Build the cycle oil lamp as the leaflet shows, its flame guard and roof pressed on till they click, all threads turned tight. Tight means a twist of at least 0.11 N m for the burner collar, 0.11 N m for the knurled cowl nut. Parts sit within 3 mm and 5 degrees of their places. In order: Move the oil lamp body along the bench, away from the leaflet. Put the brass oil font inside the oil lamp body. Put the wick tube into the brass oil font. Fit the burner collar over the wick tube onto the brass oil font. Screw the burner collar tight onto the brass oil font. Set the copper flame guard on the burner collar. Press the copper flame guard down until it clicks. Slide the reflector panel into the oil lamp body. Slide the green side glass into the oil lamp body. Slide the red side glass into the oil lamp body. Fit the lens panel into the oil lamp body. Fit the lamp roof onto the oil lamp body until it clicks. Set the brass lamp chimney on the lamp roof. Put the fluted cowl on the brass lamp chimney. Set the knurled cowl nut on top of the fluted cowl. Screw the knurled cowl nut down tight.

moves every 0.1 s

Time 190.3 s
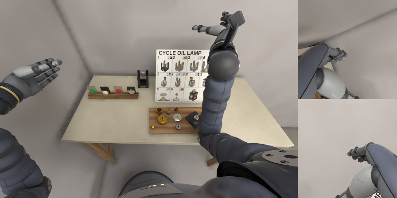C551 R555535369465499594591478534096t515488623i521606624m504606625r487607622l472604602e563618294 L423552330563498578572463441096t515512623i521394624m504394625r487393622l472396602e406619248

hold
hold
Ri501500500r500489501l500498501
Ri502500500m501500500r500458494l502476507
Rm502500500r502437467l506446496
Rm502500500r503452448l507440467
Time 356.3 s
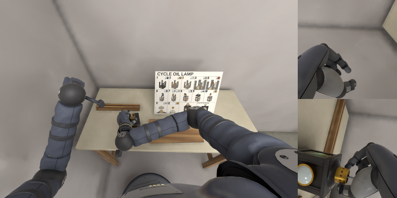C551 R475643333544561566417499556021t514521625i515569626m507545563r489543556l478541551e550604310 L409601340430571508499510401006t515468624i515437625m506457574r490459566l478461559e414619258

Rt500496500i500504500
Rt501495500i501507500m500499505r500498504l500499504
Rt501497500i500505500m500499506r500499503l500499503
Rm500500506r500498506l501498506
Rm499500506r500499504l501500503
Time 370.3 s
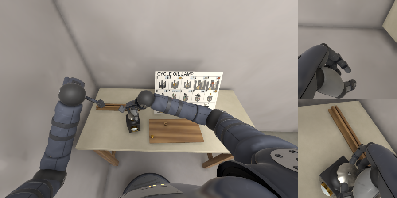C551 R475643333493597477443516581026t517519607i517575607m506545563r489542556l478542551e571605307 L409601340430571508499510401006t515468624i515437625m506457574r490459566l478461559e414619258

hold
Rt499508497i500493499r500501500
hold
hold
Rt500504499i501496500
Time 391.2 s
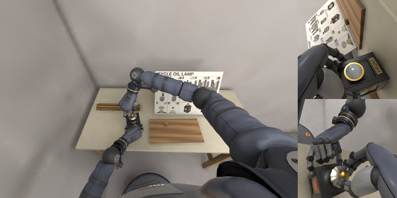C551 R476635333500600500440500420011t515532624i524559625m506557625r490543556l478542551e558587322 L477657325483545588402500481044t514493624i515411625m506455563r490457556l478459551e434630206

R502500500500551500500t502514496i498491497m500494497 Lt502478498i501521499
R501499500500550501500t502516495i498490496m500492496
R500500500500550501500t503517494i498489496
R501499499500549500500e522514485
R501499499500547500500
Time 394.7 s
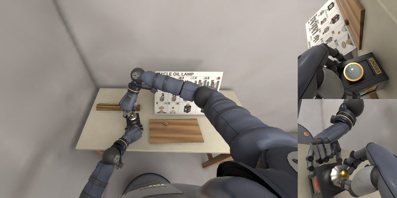C551 R476636334500600500437501422011t515534623i524561625m506559624r490540562l479540556e560587322 L477658325483545588402500481044t514492624i514411625m506455563r490457556l478459551e433630206

R501500499500554501500r500500497l500500498
R500500499500552501500t502514496i499493498m500496499l500501498
R499499499499549501500t503515495i499491498m500494498r500501497l500501498e525521481
R499499499499547500500t503516494i498491497l500501498e514527479
R499500499500547500500i498492497l500501498
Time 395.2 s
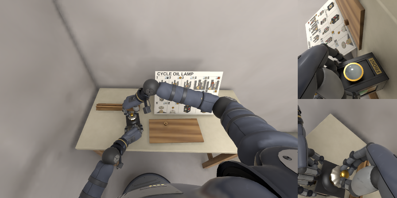C551 R476635333500600500400500507010t514535623i524560625m506559624r490541558l478541552e577595314 L477657325483545587402500481044t514492624i514411625m506455563r490457556l478459551e433630206

R499500499500548500500t504513495i498494497m500496498r500501499
R499499499500551500500t504512496i499494498m500497498
R498499500500555500500t504513496r500501499
R498499500500558500500t504515495i499491497m500495498r499501499
R498499500500559499500t504516494r499501499
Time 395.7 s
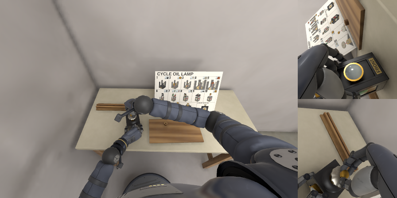C551 R476636333499600500452500588010t514535623i524560625m506559624r490542556l478542551e567608305 L477657325483545587402500481044t514492624i514411625m506455563r490457556l478459551e433630206

R498499500500546499500t504517494i498491497m500494498
R498499500500522499500
R500499500500506499500
Rt504516495m500495498
Rt504515495i499492497
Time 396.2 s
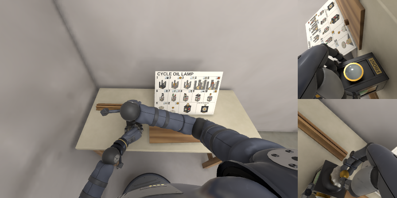C551 R476635333499600500492500600010t514535623i524560625m506559624r490543556l478542551e555613302 L477657325483545588402500481044t514492624i514411625m506455563r490457556l478459551e433630206

R498499500500499499500t502508498i499496499m500497499
R498499500500498499500t500500499i499500500m500499500
R499500501500485499500t500499500i500502500m500501500
R500501501500463499500t500498500i500503500m500503500
R501501500500448499500e546477516
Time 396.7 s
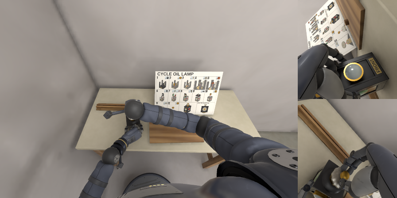C551 R476636333500600501465499594015t514531624i524562625m506561625r490543556l478542551e562611304 L477657325483545588402500481044t514492624i514411625m506455563r490457556l478459551e433630206

R502500500499443500500i500501500
R502500501499444500500
R501500501500448500500
R500500501500451500500
R500500501499453500500
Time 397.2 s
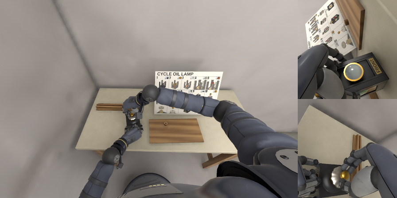C551 R476636333501600501402500519017t514531624i524563625m506562625r490543556l478542551e577595313 L477657325483545588402500481044t514492624i514411625m506455563r490457556l478459551e433630206

R501500502499454500500
R500501501499452500500
R500500501499449500500t500499500m500501500r500499502l500499502
R499500501500447500500i500501500m500502500r500500503l500499504
R499500500500444500500r500499503l500499503
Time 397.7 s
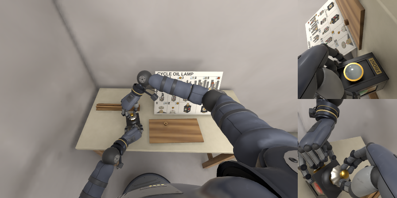C551 R476636334500600501426500432018t514530624i524563625m506563625r490542558l478541553e563588321 L477657325483545587402500481044t514492624i514411625m506455563r490457556l478459551e433630206

R499500500500453500500t501500500m500500501r500498508l501498507
R500499500500476500500t502506499i500497499m500497499r500498506l501499505
Rt501501500i500499500m500498500r500500505
Rt500502501i500497501m500497500r500500502
Rt500499500i500501500m500501500
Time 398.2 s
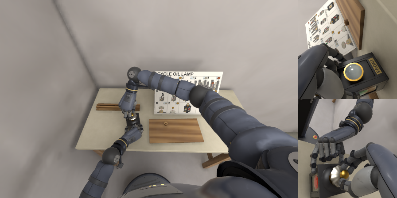C551 R476635334499600500461500408015t515532624i524562625m506562625r490540566l478539559e552585323 L477657325483545587402500481044t514492624i514411625m506455563r490457556l478459551e433630206

Rt501508498i499498499m500497499r500500499l501500499
Rt501510497i499497498m500496498r500500497l501500497
R500500500t501507498i500498499m500497499
R500500500500511500500t501507498i500497500m500497499r500500497l501500497e511500500
R500500499500534500500t501509497i499496499m500496498r500500497
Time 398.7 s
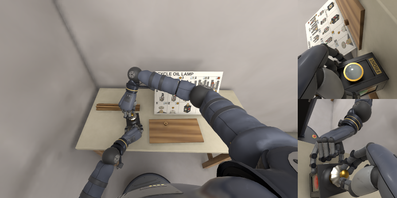C551 R476635334500600501455500411012t515534623i524562625m506561624r490540563l479539556e554585323 L477657325483545587402500481044t514492624i514411625m506455563r490457556l478459551e433630206

R501500499500551500500t501510497i499495499m500495498l500500498
R501500499500554501500t501511496r500500497l500500498
R500499499500552501500t502514495i499494498m500495498l500500498
R499499499500550501500t503515495i499493498m500494498r500501497l500501498
R499499499500548501500l500501498e520512486
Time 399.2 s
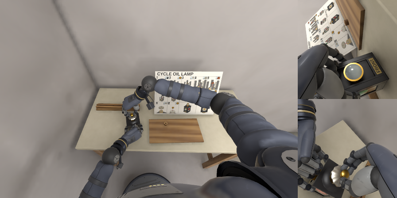C551 R476636333501600500401501486010t514535623i523561625m506559624r490540559l479540553e575591317 L477657325483545587402500481044t514492624i514411625m506455563r490457556l478459551e433630206

R499499499500546501500t504516495i499492498m499493498
R498499499500546501500m499493497r500501499l500501499
R498499499501548500500
R498500500501553500500
R498499500500557500500t504514496i498494498m500495498r500501499
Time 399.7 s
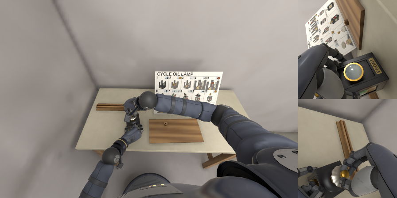C551 R476636333500600499429500571009t514535623i524560625m505558624r490541557l478541551e573602309 L477658325483545587402500481044t514492624i514411625m506455563r490457556l478459551e433630206

R498499500500558500500t504513496
R498499501501551499500t502509498i499496499m500497499
R498499501501529499500t500502499i500499499m500499499
R499499501501501499500t500499500i501501500m500501500r500499501
R500500501500471499500t501498500i501502500m500502500e526488510
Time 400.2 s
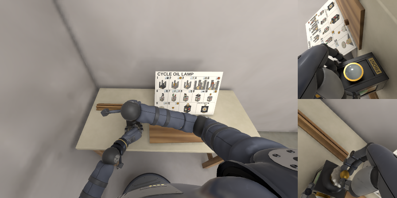C551 R476636333499600500486500599013t513533624i524561625m505559624r490542556l478541551e558611304 L477658325483545588402500481044t514492624i514411625m506455563r490457556l478459551e434630206

R501500501500450499500i500503500m500503500
R501500501500443500500i500502500
R501500501500444500500t500500499
R501500501500447500500
R501500501500450501500
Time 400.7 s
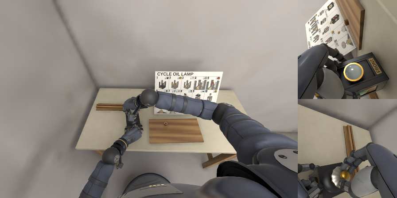C551 R476636333501600500409501542017t514531623i524563625m505562624r490541557l478541551e577598312 L477658325483545588402500481044t514492624i514411625m506455563r490457556l478459551e433630206

R500500502500453501500r500500501l500499501e503472518
R500500502500455500500m500501500r500500502
R500500502500454500500t500499501r500499504l501498503
R499500501499451500500t500498501i500501501m501502501r500499504l501499505
R499500501500449500500r500500504
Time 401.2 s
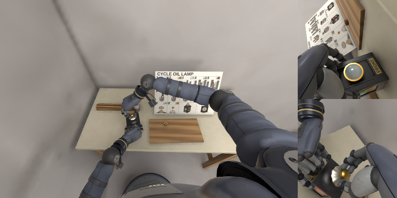C551 R476636334500600500410500455019t514530624i524564625m506564625r491540561l479539555e570588320 L477657325483545587402500481044t514492624i514411625m506455563r490457556l478459551e433630206

R499499500500445500500t501499500i500501500r500501503l500500503
R500499500500447500500r500500503
R499499500500467500500l500500502
R500500500500488500500r500500502
hold
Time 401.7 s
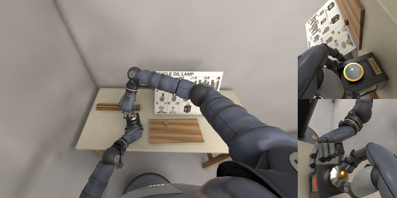C551 R476635334499600500461500408021t515529624i524565625m506564625r491540565l479539559e552584324 L478657325483545587402500481044t514492624i514411625m506455563r490457556l478459551e434630206

Rl500500501
Rt500503500i500496500m500496500
Rt500504500i500495500
hold
Ri499499499m500499499
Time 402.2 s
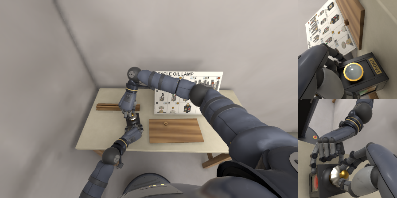C551 R476635334499600500461500408014t515532624i524561626m506561625r491540566l478539560e552584324 L477657325483545587402500481044t514492624i514411625m506455563r490457556l478459551e433630206

Rt501509497i499496498m500496498r499500498l501500498
Rt502516495i498493498m499493497r500500497
R500500500500504500500t502517494i499491498m499492497r500500497l501500497
R500500500500525500500i499491497m500492496r500500497
R501500500500546500500t501517494i498490496m500493497r500500497l500500498e544509493
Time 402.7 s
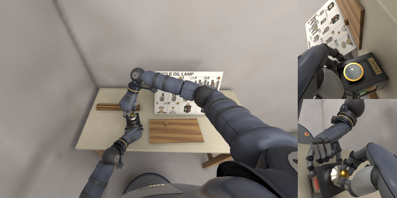C551 R476636334500600500439500421010t515535623i524560625m506558624r490540562l479539556e557585323 L477657325483545587402500481044t514492624i514411625m506455563r490457556l478459551e433630206

R502500499500553500500i498491497r500500497l500500498
R501500500500552500500r500500497l500501498
R499500499499549501500t503515495r500500497l501501498e533510486
R499500499500547501500t504514496i498492498m500494498l500501498e522521481
R500499499500547500500t504513496i498494498r500501498l500501498
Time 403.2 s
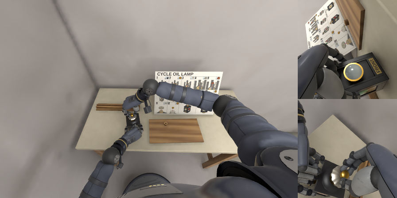C551 R476636333500600500400500504010t513534624i524559625m506559625r491540558l479541553e576592316 L477658325483545587402500481044t514492624i514411625m506455563r490457556l478459551e433630206

R500500500500548500500t504512496i499495498m500495498
R499500500500549500500t503508498i499496499m500496499l500501499e493525485
R498500499500552500500t503506498i499497499m500497499r499501499l500501499
R498500500500556500500m500498499
R498500500500558500500t502505499r499502499
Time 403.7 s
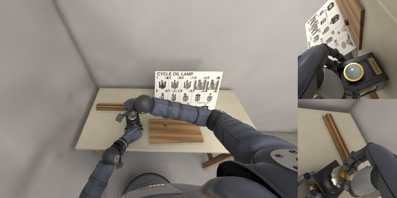C551 R476635333499600500448500585011t514533624i523560625m506559625r490542556l478542551e570606307 L477657325483545587402500481044t514492624i514411625m506455563r490457556l478459551e433630206

R498500500500557499500t502505499i500498499m500499499r500501500
R499500499500538499500t501502500i500499500m500499500e462511492
R499500499500513499500t500500499i500501500m500501500r500499500
R500500501500482499500t500498500i500502500m500501500r500499500
R501501501500457498500t501497500i500504500m500503500
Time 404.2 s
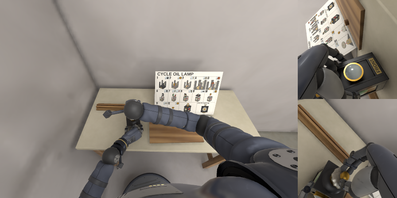C551 R475636333499600500469500595016t514530624i524561625m506561625r490542556l478542551e560611304 L477658325483545588402500481044t514492624i514411625m506455563r490457556l478459551e433630206

R502501500500445499500
R502501500500442500500e542470516
R501500500500445500500t500501500m500502500r500499502l500499502
R501500501499450500500t501500500i500501500r500499504l500499503
R500500501499452500500l501497504
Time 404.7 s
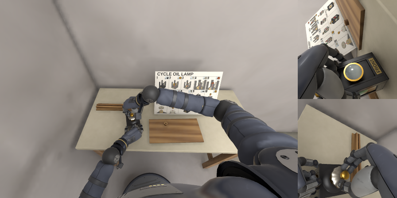C551 R476636333500600500403500523020t515529624i524564625m506564625r490541559l478541553e577596313 L477658325483545588402500481044t514492624i514411625m506455563r490457556l478459551e433630206

R500500502500453500500t500499500r500499506l501498505
R500500501500453500500l500500503
R500500501499451500500r500500504l500500503
R500500501499449500500r500500502
R499500500500446500500
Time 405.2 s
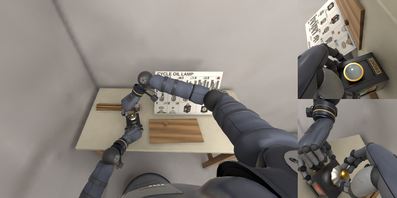C551 R476636334500600500424500436021t515529624i524565625m506564625r490540565l478539559e567588320 L477658325483545587402500481044t514492624i514411625m506455563r490457556l478459551e433630206

R499500500500444500500t500501500i500499500m500499500r500500501l500500501
R499500500500460500500t500504500i500496500m500496500
R500500500500483500500
Rt500501500i500499500m500499500
R501500500t501507498i499497499m500497498r500500499l501500499
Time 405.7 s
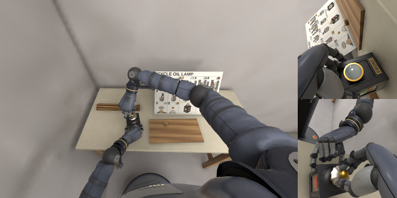C551 R476636334499600500461500408015t515532624i524562625m506561625r490540566l478539559e552585323 L477658325483545587402500481044t514492624i514411625m506455563r490457556l478459551e433630206

Rt502514496i499494498m500494497r500500497l501500497
R499500500500501499500t502515495i499493498m500493497
R500500500500518499500i499493498r500500497l501500497e517501499
R501500500500541500500t501515495i499492498m500494498r500500497
R502500499500552501500m500494498r500500497l500500498
